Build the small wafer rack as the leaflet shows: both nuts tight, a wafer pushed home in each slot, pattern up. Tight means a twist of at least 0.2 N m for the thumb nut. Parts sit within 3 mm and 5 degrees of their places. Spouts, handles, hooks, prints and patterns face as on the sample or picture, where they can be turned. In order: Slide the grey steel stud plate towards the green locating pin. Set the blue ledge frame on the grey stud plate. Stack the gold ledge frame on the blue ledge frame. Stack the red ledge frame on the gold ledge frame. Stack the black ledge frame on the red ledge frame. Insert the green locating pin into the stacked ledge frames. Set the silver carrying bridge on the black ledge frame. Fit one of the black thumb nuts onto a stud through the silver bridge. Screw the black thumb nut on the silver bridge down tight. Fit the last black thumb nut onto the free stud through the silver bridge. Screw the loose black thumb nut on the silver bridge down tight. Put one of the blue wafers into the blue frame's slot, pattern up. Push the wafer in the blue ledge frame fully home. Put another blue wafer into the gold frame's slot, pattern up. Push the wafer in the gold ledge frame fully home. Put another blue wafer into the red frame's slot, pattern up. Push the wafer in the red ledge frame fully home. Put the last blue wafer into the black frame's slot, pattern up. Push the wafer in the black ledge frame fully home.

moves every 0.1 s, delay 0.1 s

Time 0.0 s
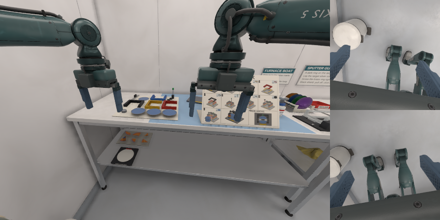C526 R534538320499600499598500478110e590495271 L448540341500600500597500477110e400492283

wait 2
L497499500500499500500
L493498500501498500500
L489497500501496501500
L485496499501495501500e495499491
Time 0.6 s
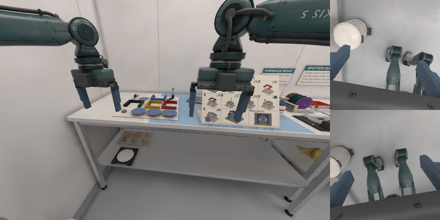C526 R534538320499600499598500478110e590495271 L445540341499600501598501480110e398492282

L482495499502493500500e493499487
L478495498503492500500e490500485
L474495497503491501500e489501484
L470495495502490501500e488503483
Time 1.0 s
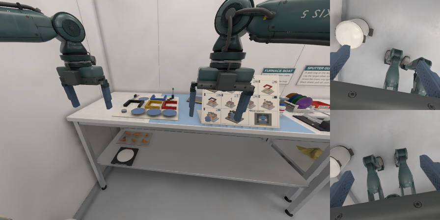C526 R534538320499600499598500478110e590495271 L437538340499600504599501490110e396492277

L467495494502488500500e487505481
L466496492502487499500e486506479
L464497490502487499500e485507478
L463499489502487499500e484510478
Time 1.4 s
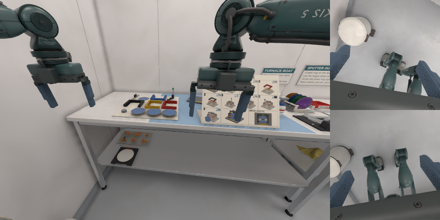C526 R534538320499600499598500478110e590495271 L421535337499600508599500511110e388495267

L464502488502486498500e484513478
L464506487501486498500e484515478
L466509485500486497500e484518480
L468512485500486496500e484520481
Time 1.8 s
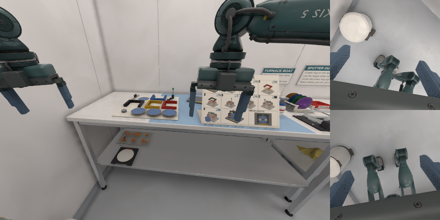C526 R534538320499600499598500478110e590495271 L405538331501600510595496531110e380502257

L471515486499487495500e484523482
L475518486499488495500e486524486
L479521488498489495500e487526488
L483522490498490495500e488528492
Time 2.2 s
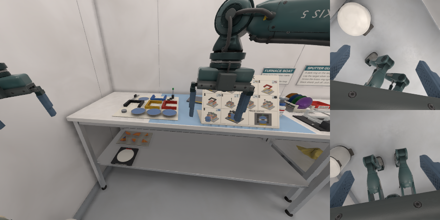C526 R534538320499600499598500478110e590495271 L394545326508599509587489548110e374513251

L488523492497492495500e489528495
L493524494497493495500e490529498
L498525496497494495500e492528502
L502524499496496496500e493528504
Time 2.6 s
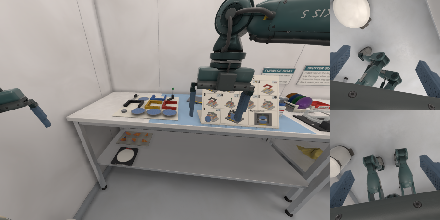C526 R534538320499600499598500478110e590495271 L390556323515599507580484558110e369526249

L505522501496497497500e495525509
L508520504497498497500e496525510
L510518505497499498500e498521514
L512515507497499500500e499517515
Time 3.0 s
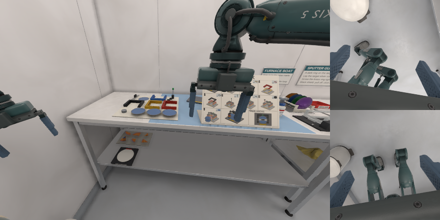C526 R534538320499600499598500478110e590495271 L393565324519598502577484562110e368536254

L513513507498500501500e500515517
L514510508498501501500e500514518
L514507508498501502500e501510518
L514505509499501503500e502505517
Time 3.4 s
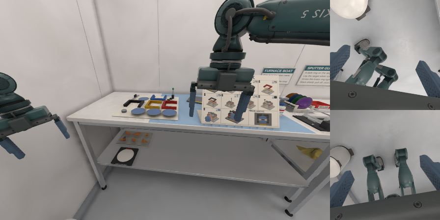C526 R534538320499600499598500478110e590495271 L399570327517598499577487562110e368542261

L513503508499501503500e502503516
L511501507500501504500e503502514
L510499507500501504500
L509498507500501505500
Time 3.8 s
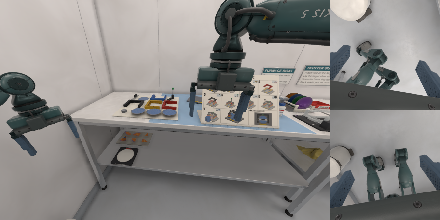C526 R534538320500600499598500478110e590495271 L404570331512599498579492561110e370543268

L508498506501501505500
L507497505501500504500e503497510
L505497505501500504500e503497509
L504497504501500504500e503498509
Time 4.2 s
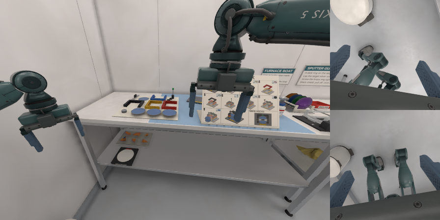C526 R534538320499600499598500478110e590495271 L407570333506600499580496561110e371543272

Re500501500 L504497503500500503500e502494505
L503497503501500503500
L502497503
L501498501500500501500
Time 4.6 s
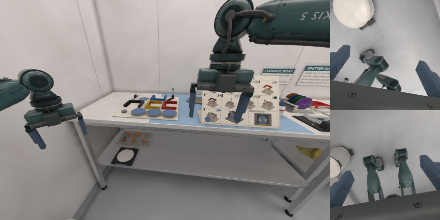C526 R534539320499600499598500478110e590495271 L409568334501600500580499560110e372541275

hold
hold
hold
R500498500 L500497500
R500492500e499494500 L500492500e500491500
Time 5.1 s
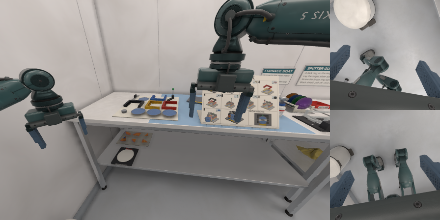C526 R534538320499600499598500478110e590495271 L409568334500600500580500560110e372541275

R500485500e500486500 L500486500e500484500
R500480500e500480500 L501480500e500479500
R500476500e499478500 L500476500e501478501
R500475500e499478499 L500474500e501478502
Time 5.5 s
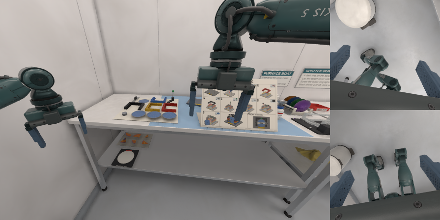C526 R534537320500600499598500478110e590496271 L409567334500600500580500560110e372541275

R500477500e499479500 L500477500e500479501
R500480500e500480500 L500480500e500480500
R500480500e500480500 L500480500e500480500
R500481500e500480500 L500481500e500480500
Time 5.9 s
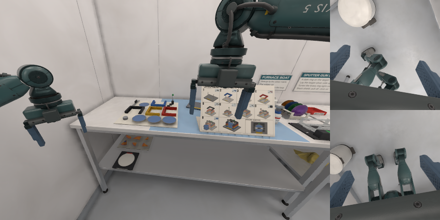C526 R534536320499600499598500478110e589494271 L409566334500600500580500560110e372540275

R500481500e500480500 L500481500e500480500
R500481500e500480500 L500480500e500480500
R500480500e500480500 L500480500e500480500
R500481500e500480500 L500481500e500480500
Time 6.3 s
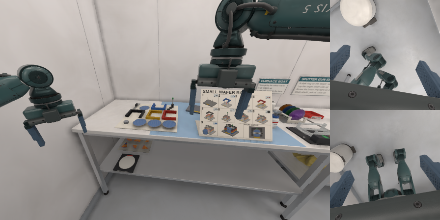C526 R534536320500600499598500478110e589494271 L409566334500600500580500560110e372540275

R500481500e500480500 L500481500e500480500
R500480500e500480500 L500480500e500480500
R500480500e500480501 L500480500e500480500
R500481500e501480501 L500481500e500480500
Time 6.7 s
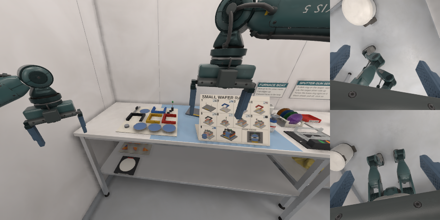C526 R534536320500600499598500478110e589494271 L409566334501600500580500560110e372540275

R500486500e502481501 L500486500e499481498
R500493500e501489500 L500493500e499488499
hold
hold
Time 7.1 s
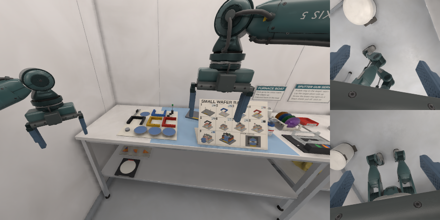C526 R534538320500600499598500478110e590495271 L409568334500600500580500560110e372540275

hold
hold
L500499500
B502501498
B508503491
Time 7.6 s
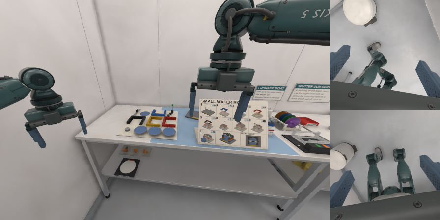C526 R534538320499600499598500478110e590495271 L409568334501600500580500560110e372540275

B517506481
B527510470
B535513461
B542515452
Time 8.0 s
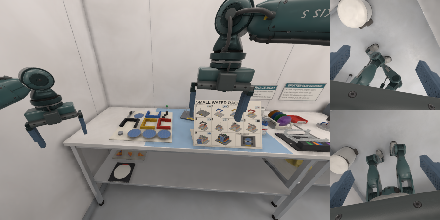C526 R534538320499600499598500478110e589495270 L409568334501600500580500560110e372540271

R500500501 B549516445
L501500501500500501500 B555518438
B560519433
B563520430
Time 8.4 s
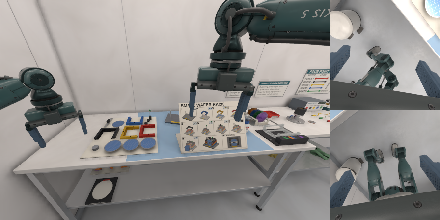C526 R534538320499600499598500478110e589495270 L409568334500600500580500560110e371540269

B565521428
B565521426
B564521427
B562520430
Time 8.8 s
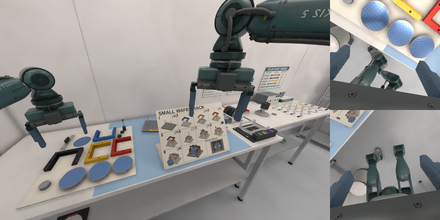C526 R534538320500600499598500478110e589495270 L409568334500600500580500560110e372540268

B559519434
B554518439
B549516445
B542514453
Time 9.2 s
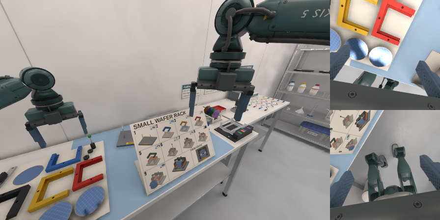C526 R534538320499600499598500478110e590495271 L409568334500600500580500560110e372540275

B534512462
B526510471
B517507480
B508503490
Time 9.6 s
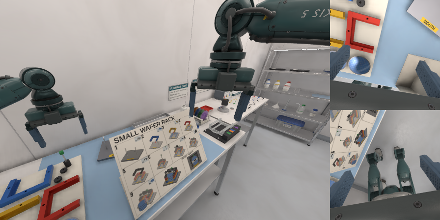C526 R534538320499600499598500478110e590495270 L409568334500600500580500560110e372540275

hold
hold
hold
hold
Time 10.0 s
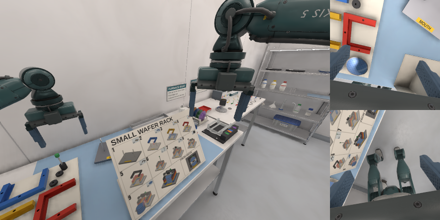C526 R534538320499600499598500478110e590495271 L409568334500600500580500560110e372540275

hold
hold
L500507510500503500460
L501515523500506500460
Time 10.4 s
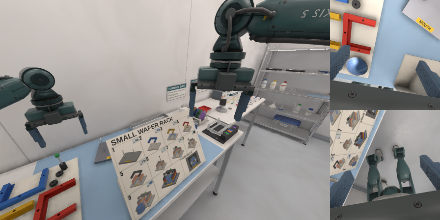C526 R534538320499600499598500478110e590495271 L409568335500600500580500560110e372540275

L502523537500508500460
L502529546500510500460
L502532550501512500460
L502533550501513499460
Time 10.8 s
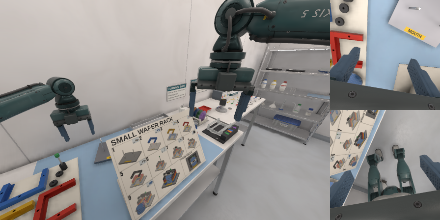C526 R534538320500600499598500478110e590495271 L410580354500600500588500547071e378538288

L502533550501513500460e524499535
L503531547501511500468e526500533
L502527533501508500500
L501524518501504500500
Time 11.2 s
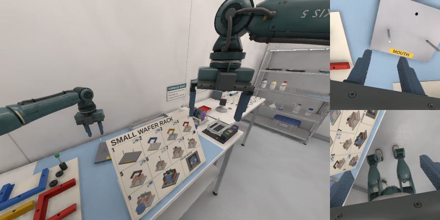C526 R534538320500600499598500478110e590494271 L411592372500600500594500533039e387538299

L500514507501502500500
hold
hold
hold
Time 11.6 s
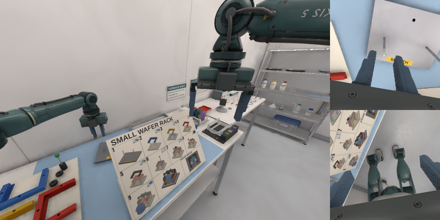C526 R534538320499600499598500478110e590495271 L411597374500600500595500530030e390540302

L500511500
L499522500
L499530500
L499532500
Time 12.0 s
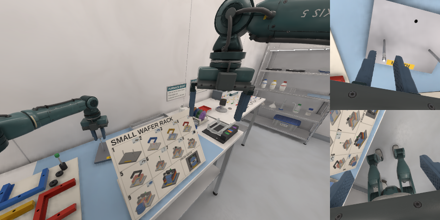C526 R534538320499600499598500478110e590495271 L411605375500600500595500530030e390543303

L500532500
L500530500
L500524500
L499517500
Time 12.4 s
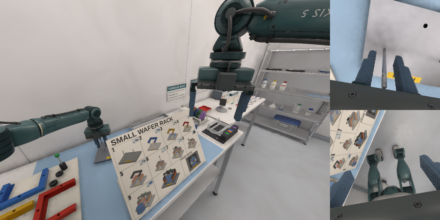C526 R534538320499600499598500478110e590495271 L411618374500600500595500530030e391548304

L500509500
hold
hold
hold
hold
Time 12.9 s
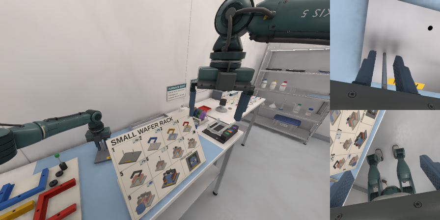C526 R534538320499600499598500478110e590495271 L411620375500600501595499530030e391548304

L500500500500499500470
hold
L500500500500500500500
hold
hold
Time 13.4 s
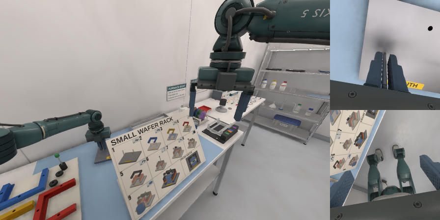C526 R534538320499600499598500478110e590495271 L411620374500600501595500531006e391548304

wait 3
L499500500
L495500498e498497499
L490500496e495496495
L485500495
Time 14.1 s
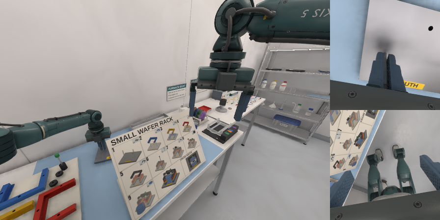C526 R534538320499600499598500478110e590495271 L410620374500600501595500530006e391548304

L480500493
L476500492
L475499492
L476498493
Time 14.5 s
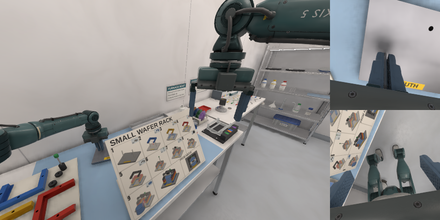C526 R534538320499600499598500478110e589494270 L406621373500600501596499530006e388548301

L477498493
L477498493
L478498492
L477497492
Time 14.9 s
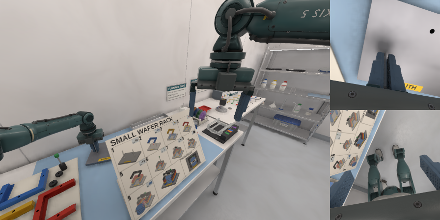C526 R534538320499600499598500478110e590495270 L401621371500600500595500530006e387548299

L478497493
L483497495
hold
L495497499
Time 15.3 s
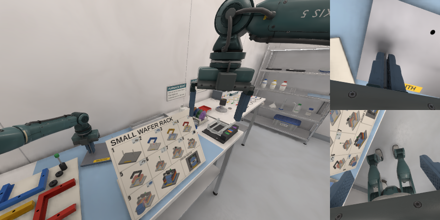C526 R534538320499600499598500478110e590495271 L396621370500600500595500530006e385548297

L501497500
L502497501
hold
hold
